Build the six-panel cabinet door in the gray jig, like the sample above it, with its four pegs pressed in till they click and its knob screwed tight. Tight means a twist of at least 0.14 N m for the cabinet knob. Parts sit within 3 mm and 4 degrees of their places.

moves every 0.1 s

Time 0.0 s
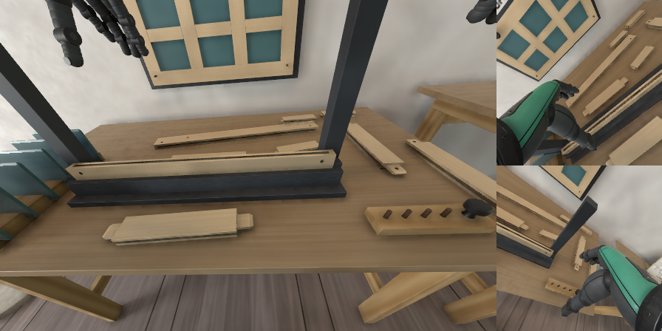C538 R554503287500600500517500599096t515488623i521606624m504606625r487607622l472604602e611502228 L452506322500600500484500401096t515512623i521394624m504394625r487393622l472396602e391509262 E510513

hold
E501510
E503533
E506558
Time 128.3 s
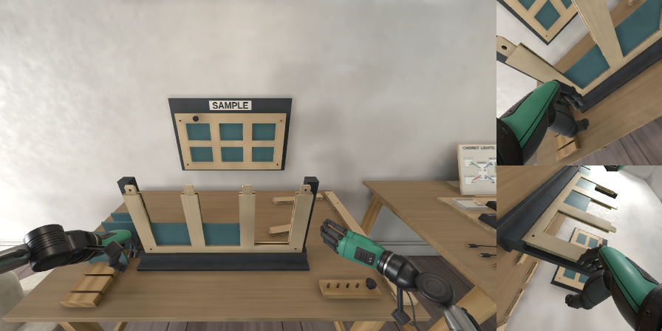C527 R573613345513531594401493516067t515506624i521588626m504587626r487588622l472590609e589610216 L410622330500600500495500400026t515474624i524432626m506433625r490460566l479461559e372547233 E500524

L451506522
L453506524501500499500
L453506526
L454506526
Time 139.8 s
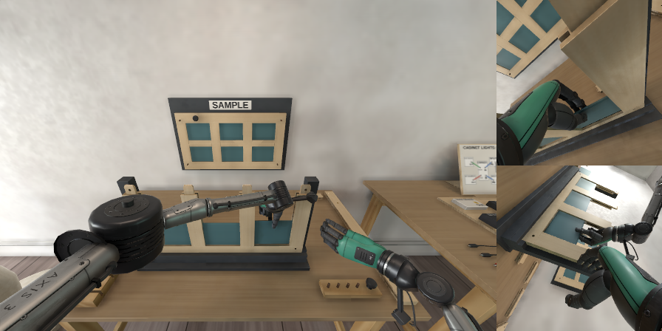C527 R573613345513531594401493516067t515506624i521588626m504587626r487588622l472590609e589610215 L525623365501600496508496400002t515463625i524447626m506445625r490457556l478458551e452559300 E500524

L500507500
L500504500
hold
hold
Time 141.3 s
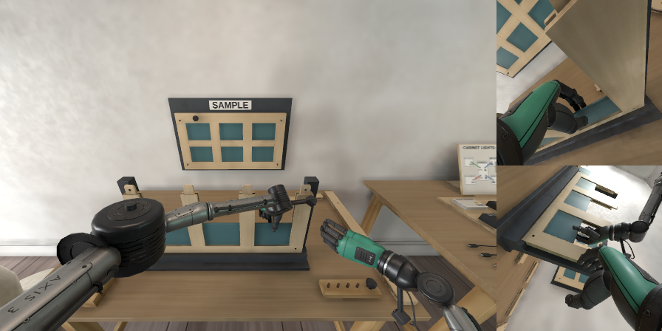C527 R573613345513531594401493516067t515506624i521588626m504587626r487588622l472590609e589610215 L525625365501600496508496400016t515469625i524438626m507438625r490457558l478460554e453560300 E500524

Lm500498500r500503505l501501505
Lr500503504l501501504
Lr500502504l501501504
R501498499t500503500i500498500m500497500r500498500l500499500 L500498500l500500502
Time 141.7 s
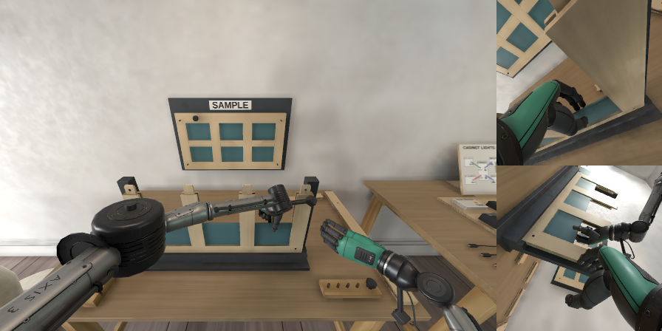C527 R573613345513531594401493516067t515506624i521588626m504587626r487588622l472589609e589610215 L525625365501600496508496400018t515469624i524437625m507437626r490461564l479461558e453560300 E500524

R504492495498497498500t500505500i500499500m500499499r500497500l500497500 L500491500r500500502
R508486491496494496500t500514500i499494500m500497499 L500483498l500500501
R513479486494490494500t500501500i499500500m500499500 L500476492r500499501
R517474483492488492500i500499500 L500472484r500499501
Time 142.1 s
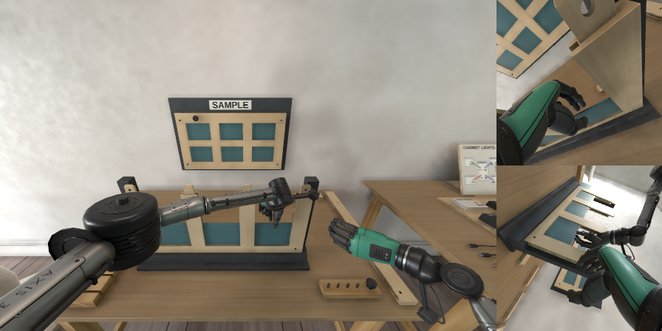C527 R577606341505537593400501505056t515513624i520585626m504585625r487585622l472587609e596606215 L525617363501600496508496400018t515469624i524437625m507437626r490460565l479461560e451558300 E500524

R518471481492488491500 L499475470e483486503
R518470481492488491500 L497480459e479487502
R518471482491487491500 L486480459499500500500e471490500
R518471482491487491500 L475476465498499500500e467488499
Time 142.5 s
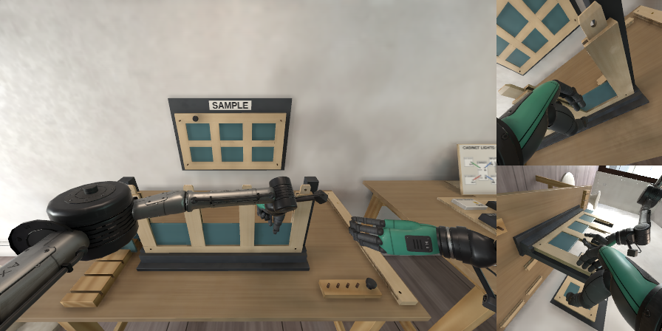C527 R585594332494548588402514485060t515510624i521585626m504585625r487585622l472587609e609596218 L521608347502600496508496400018t515470624i524437625m507437626r490460566l479461560e441553301 E500524

R518470482491487491500 L467473472497499500500
R518471483491487491500 L463472477496499500500
R518470483491488491500 L460471481
R518470482491488491500 L459472484497499500500
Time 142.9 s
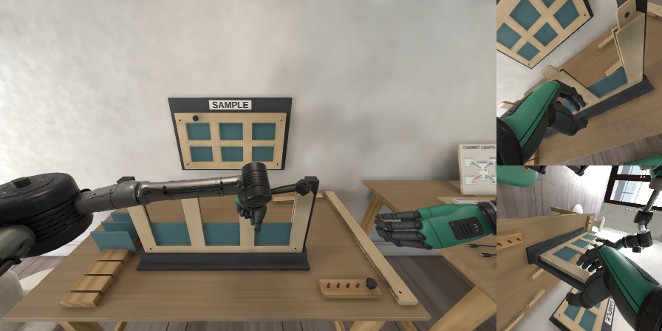C527 R592582324485560578409524465060t515509624i521585626m504585625r487585622l472587609e618584224 L505595337502600493510493401018t515470624i524437625m507437626r490460566l479461560e424547298 E500524

R518471482492487491500 L457473489497500500500e459488484
R517472484492488491500 L455475494e460488481
R512478488493491493500 L453477498497501501500e462490479
R508487492496494496500 L452478502
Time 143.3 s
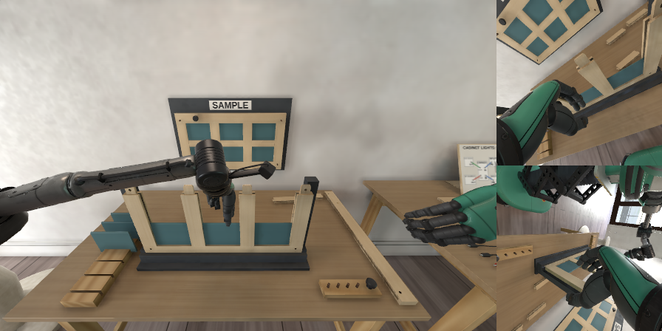C527 R598572318481570569419529449060t515509624i521585626m504585625r487585622l472587609e625571229 L485585335502600490509490401018t515470624i524437625m507437626r490460566l479461560e406543290 E500524

R504494496498497498500 L452479505498501501500
L452479508499502501500
L453481510499502501500
L453482512499502501500e477496476
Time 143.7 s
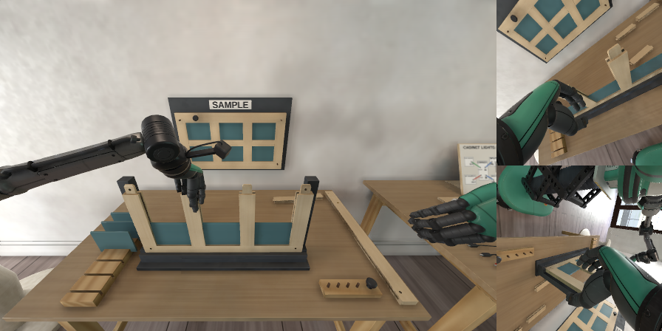C527 R599571317481571568420529447060t515509624i521585626m504585625r487585622l472587609e625570229 L464576339501599489506489401018t515470624i524437625m507437626r490460566l479461560e393541279 E500524

L453483513499502502500e480494477
L453483514500502502500
L453483515500502501500
R500500500 L453484515500502501500
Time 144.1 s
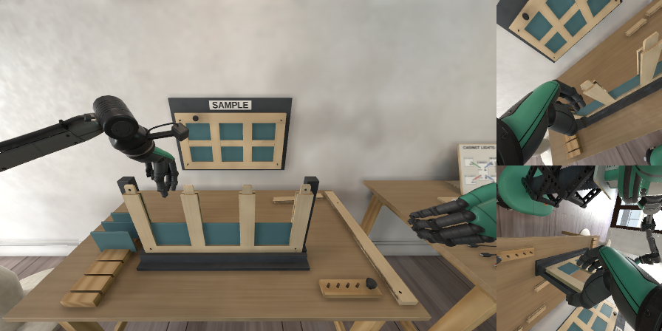C527 R599571317481571568420529447060t515509624i521585626m504585625r487585622l472587609e625570229 L443569345499599488503488401018t515470624i524437625m507437626r490460566l479461560e385540270 E500524

L454484515500502501500
L454483515500502501500
L454482515500502501500
L454482514500502501500
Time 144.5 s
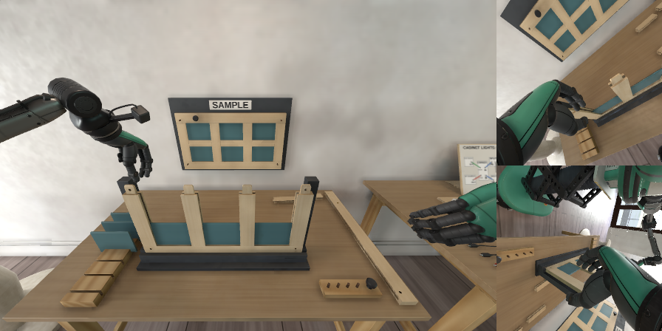C527 R599571317481571568420529447060t515509624i521585626m504585625r487585622l472587609e625570229 L423561352497599488500488401018t515470624i524437625m507437626r490460566l479461560e382540265 E500524

L454482514500502501500e498494496
Re500497499 L453482514e500493498
L454480514501501500500e502493501
L455482513501501500500e504495506
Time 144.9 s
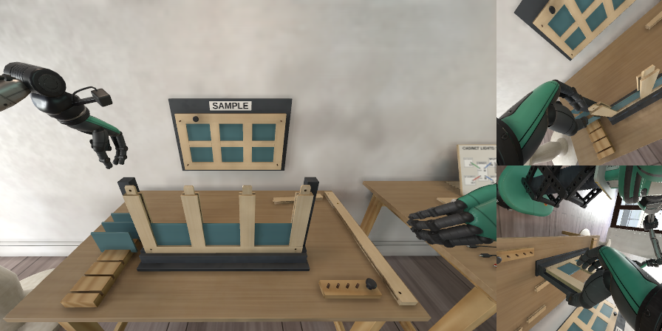C527 R599571317481571568420529447060t515509624i521585626m504585625r487585622l472587609e625569229 L403554358497599488498488401018t515470624i524437625m507437626r490460566l479461560e383537265 E500524

L455479514501501501500e507492509
L455479514501501501500e509488510
L455478513502501500500e512488514
L457478512e516485517
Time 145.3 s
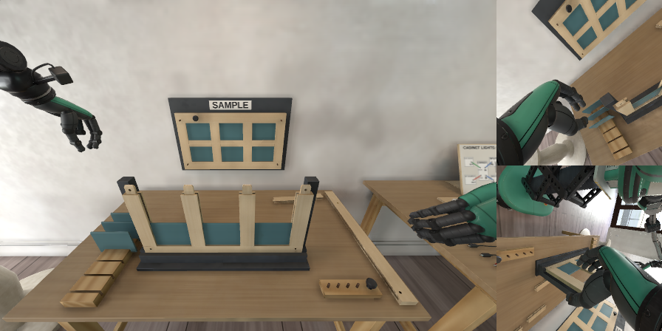C527 R599571317481571568420529447060t515509624i521585626m504585625r487585622l472587609e625569229 L383544364497599490496489401018t515470624i524437625m507437626r490460566l479461560e387532270 E500524

L468485508501500500500
L481489505
L491495503
L497498501
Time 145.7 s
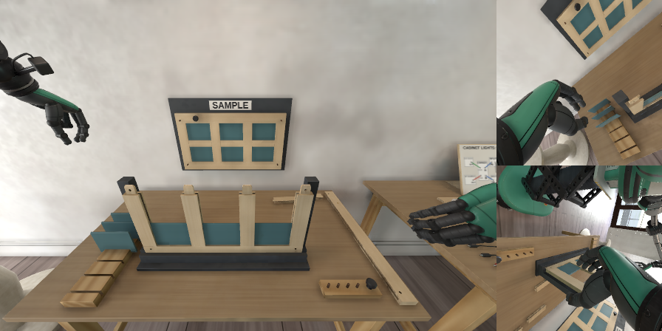C527 R599571317481571568420529447060t515509624i521585626m504585625r487585622l472587609e625569229 L375541366497599490496490401018t515470624i524437625m507437626r490460566l479461560e392528275 E500524

hold
hold
R500501500 L500501500
R500505500e498510504 L500505501e500508502
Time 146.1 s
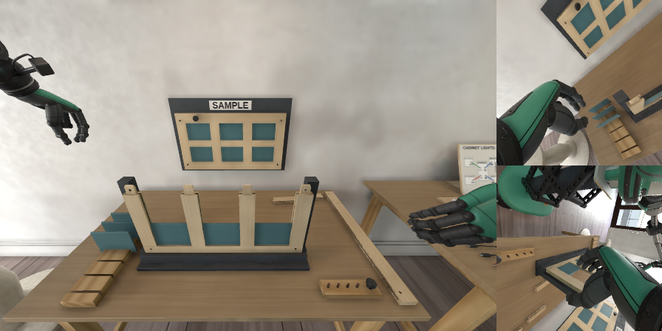C527 R599571317481571568420529447060t515509624i521585626m504585625r487585622l472587609e625569229 L375541366497599490497490401018t515470624i524437625m507437626r490460566l479461560e392528275 E500524

R500510501e496520507 L500510501e500516504
R500514501e496526509 L500515501e500522505
R500518501e496529508 L500518501e499525505
R500523500499500500500e496532508 L500523501e498529504
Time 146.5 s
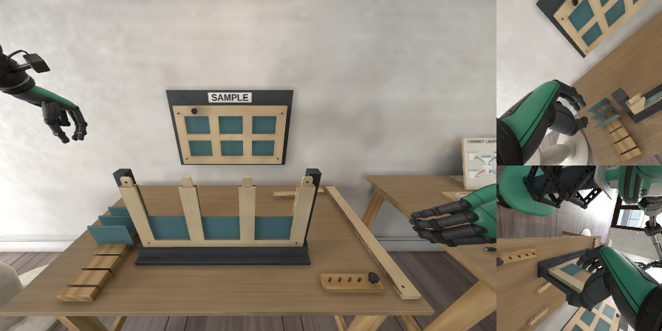C528 R599572315481571568420529447060t515509624i521585626m504585625r487585622l472587609e623573230 L375541365497599490496490401018t515470624i524437625m507437626r490460566l479461560e391530275 E500524

R500525500e495534508 L500526500e497532504
R499525500e495534507 L500526500e496532504
R499524501e496531507 L500524500e497529504
R500522501e497529507 L500521500499500500500e498527504
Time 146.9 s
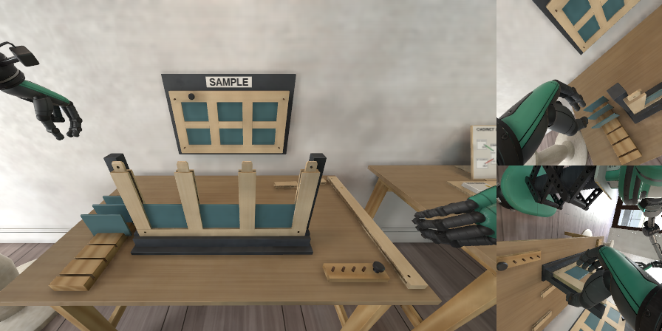C530 R599572311481571567420529447060t515509624i521585626m504585625r487585622l472587609e621576229 L375542361497599490497490401018t515470624i524437625m507437626r490460566l479461560e390533272 E500524

R501520500e497528507 L500521500e498527505
R500520500e497528506 L501521500e498527505
R500521500e497527506 L500522500e497528504
R500521500e498526506 L500520500e497526504
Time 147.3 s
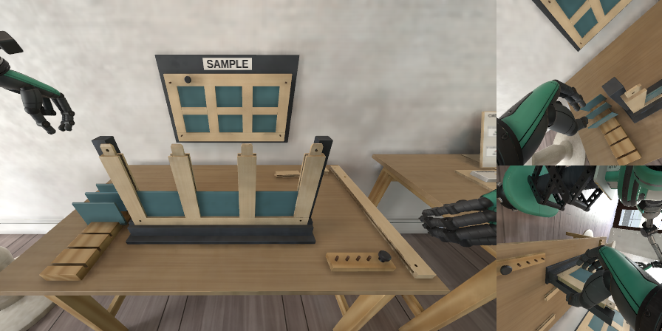C532 R599570306481571567420529447060t515509624i521585626m504585625r487585622l472587609e620578227 L375541357497599490496489401018t515470624i524437625m507437626r490460566l479461560e389534269 E500524

R500521500e498527506 L500520500e497527504
R500522500e497528507 L500522500e497528505
R500520500e498527507 L500521500e498527505
R500520500e498526507 L500520500e498527506
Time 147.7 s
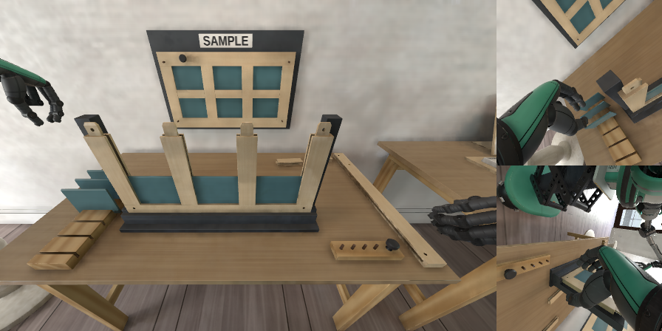C535 R599568301481571568420529447060t515509624i521585626m504585625r487585622l472587609e619578224 L375538351497599490496489401018t515470624i524437625m507437626r490460566l479461560e387535266 E500524

R500520500499500500500e498526507 L500519500e498527506
R500520500e498525507 L500520500e498526505
R500519500e499524505 L500519500e498525505
R500519500e500523504 L500519499e498526506
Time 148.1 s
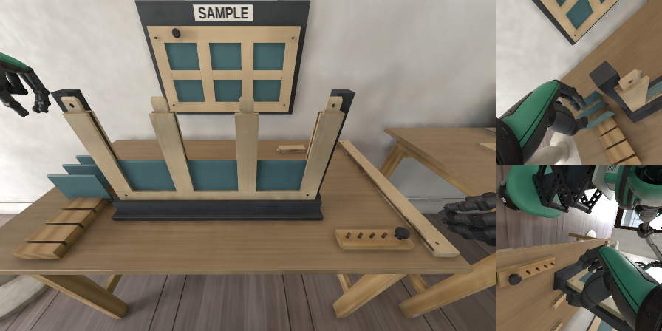C538 R599566295481572567420528447060t515509624i521585626m504585625r487585622l472587609e618578221 L375536346497599490496489401018t515470624i524437625m507437626r490460566l479461560e386535263 E500524

R500519500e501522503 L500518500e498526506
R500519500e501522502 L500520500e498527507
R500519499e501522501 L500519499e498527507
R500518499e502521502 L500518499e499526507
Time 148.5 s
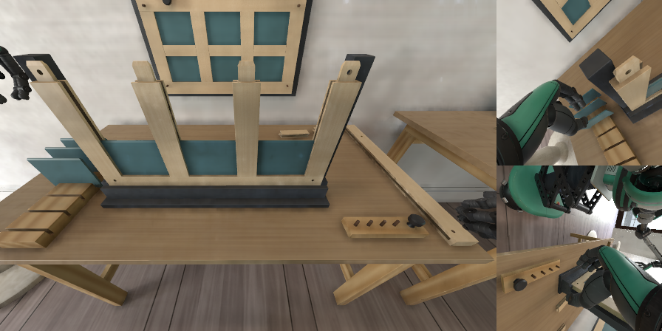C541 R599562289481572567420528447060t515509624i521585626m504585625r487585622l472587609e618576216 L375532340497599490496489401018t515470624i524437625m507437626r490460566l479461560e385535259 E500524

R500519500e502522501 L500518499e499527508
R500518500501500500500e502522502 L500517499e499527509
R500515499e503520503 L500514499500500500500e500526511
R500510499e504516504 L500509498e501521511
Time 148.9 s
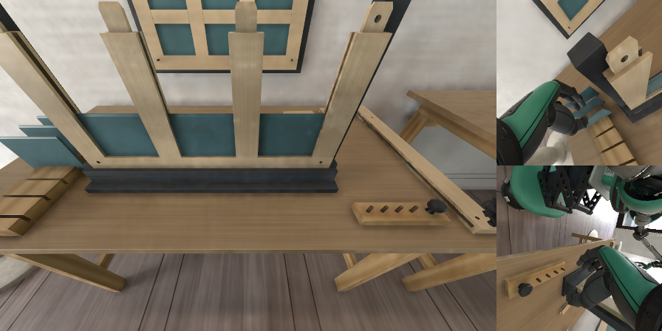C544 R599557283481571568420529447060t515509624i521585626m504585625r487585622l472587609e619573211 L375527334497599490496490401018t515470624i524437625m507437626r490460566l479461560e385535257 E500524

R500505499 L501503498501500500500e502513508
R500500499 L501499498
R500499498 L500498498
R500502499500500500500
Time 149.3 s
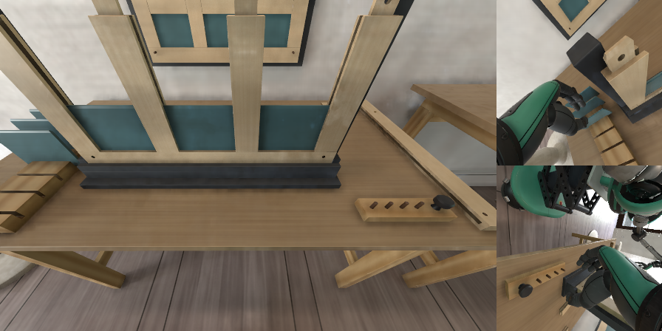C545 R599554281481571568420529447060t515509624i521585626m504585625r487585622l472587609e620572210 L376523331497600491496491400018t515470624i524437625m507437626r490460566l479461560e385534258 E500524

hold
R500501501
hold
B504499503
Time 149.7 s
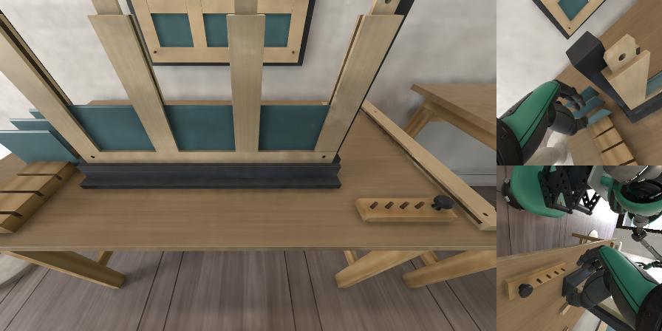C545 R599554281481571568420529447060t515509624i521585626m504585625r487585622l472587609e620572210 L376523331497600491496491401018t515470624i524437625m507437626r490460566l479461560e386534258 E500524

B510496507
B516494511
B521493515
B526491519
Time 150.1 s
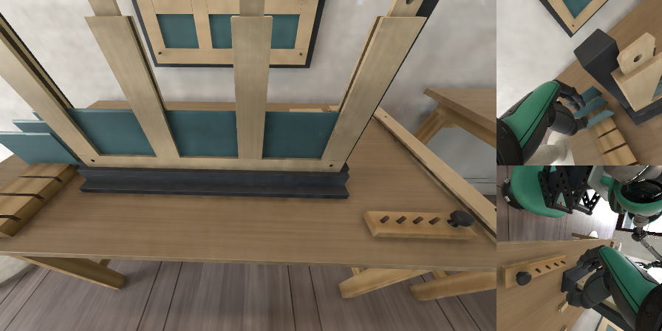C545 R599554281481571568420529447060t515509624i521585626m504585625r487585622l472587609e619572207 L376523332497600491496491401018t515470624i524437625m507437626r490460566l479461560e385534257 E500524

B530489522
B533488524
B536488526
B538487527
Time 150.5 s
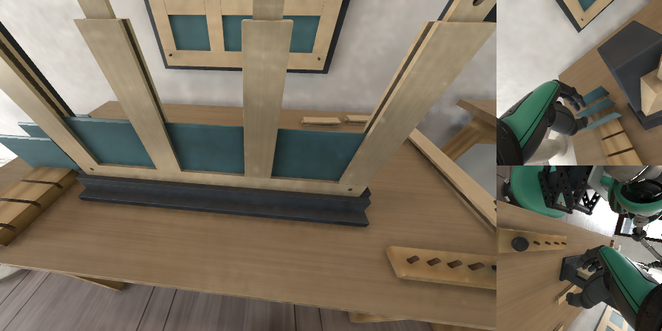C545 R599554281481571568420529447060t515509624i521585626m504585625r487585622l472587609e619572206 L376523332497600491496491401018t515470624i524437625m507437626r490460566l479461560e385534257 E500524

B539487528
B539487528
B537487526
B535488525
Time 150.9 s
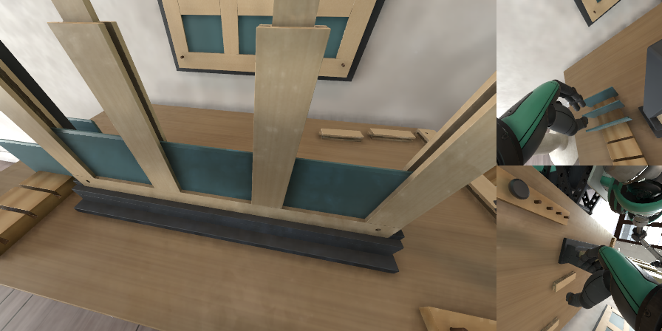C545 R599554281481571568420529447060t515509624i521585626m504585625r487585622l472587609e619572206 L376523331497600491496490401018t515470624i524437625m507437626r490460566l479461560e385534256 E500524

B532489523
B527490520
B522492516
B518494512
